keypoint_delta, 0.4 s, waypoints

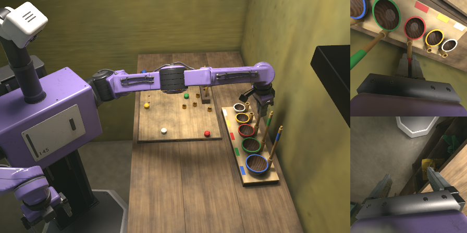R -369 876 442, 0 100 0, 73 0 68, 94. L 355 890 931, 18 98 5, -27 0 96, 11. Base. Camera 1058, 0 70 71, 100 0 0

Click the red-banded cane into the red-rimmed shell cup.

R500500500 L500517500505499490499499510
